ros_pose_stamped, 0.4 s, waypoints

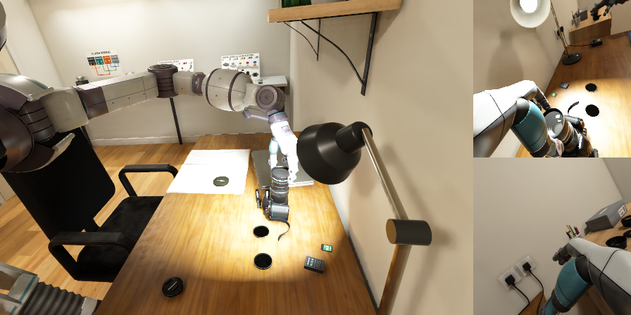R 460 -577 917, 88 32 -35, 39 -90 17, 119, tips 21 -14 152, 30 130 154, 6 130 155. L 774 218 900, -12 2 -99, -43 90 7, 44, tips 19 -14 153, 22 -99 155, 9 -56 78. Base. Camera 571 -462 1348, 7 88 -47, 99 -13 -9
right_pose: {position: {x: 0.4605, y: -0.5767, z: 0.9165}, orientation: {x: -0.793, y: -0.215, z: -0.568, w: 0.046}}
right_gripper: {position: 0.1190}
right_thumb: {thumb_x: 0.0213, thumb_y: -0.0136, thumb_z: 0.1519}
right_index: {index_x: 0.0299, index_y: 0.1296, index_z: 0.1536}
right_middle: {middle_x: 0.0058, middle_y: 0.1303, middle_z: 0.1545}
left_pose: {position: {x: 0.7741, y: 0.2184, z: 0.9003}, orientation: {x: 0.222, y: -0.973, z: -0.024, w: 0.055}}
left_gripper: {position: 0.0437}
left_thumb: {thumb_x: 0.0193, thumb_y: -0.0137, thumb_z: 0.1533}
left_index: {index_x: 0.0216, index_y: -0.0993, index_z: 0.1547}
left_middle: {middle_x: 0.0086, middle_y: -0.0562, middle_z: 0.0782}
base: {forward: 0.0000, left: 0.0000, turn_left: 0.000}

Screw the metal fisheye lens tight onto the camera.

right_pose: {position: {x: 0.4602, y: -0.5766, z: 0.9165}, orientation: {x: -0.793, y: -0.215, z: -0.568, w: 0.047}}
right_thumb: {thumb_x: 0.0212, thumb_y: -0.0135, thumb_z: 0.1519}
right_index: {index_x: 0.0300, index_y: 0.1295, index_z: 0.1536}
left_pose: {position: {x: 0.7733, y: 0.2216, z: 0.9010}, orientation: {x: 0.179, y: -0.982, z: -0.027, w: 0.055}}
left_gripper: {position: 0.0496}
left_thumb: {thumb_x: 0.0207, thumb_y: -0.0085, thumb_z: 0.1532}
left_index: {index_x: 0.0218, index_y: -0.1038, index_z: 0.1541}
left_middle: {middle_x: 0.0086, middle_y: -0.0562, middle_z: 0.0792}
base: {forward: -0.0001, left: -0.0001, turn_left: 0.000}
